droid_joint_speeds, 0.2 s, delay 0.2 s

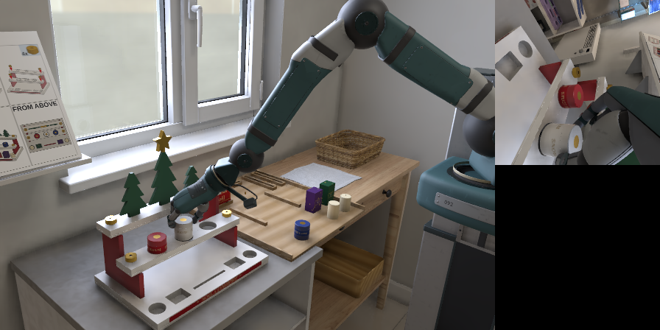R joints 52 50 99 -16 -46, 445 -518 945, -16 -51 -85, 96 -29 0, 24, tips 15 19 124, 15 72 125, 6 44 63. Torso joints 740. Base. Camera 1012 226 1439, -68 -65 -35, -70 72 3

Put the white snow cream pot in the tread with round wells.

[0.00, 0.01, 0.00, -0.01, 0.00, 0.91, 0.000, 0.000, 0.000, 0.000, 0.000, 0.000, 0.000, 0.000, 0.000, 0.000, 0.000, 0.000, 0.00]
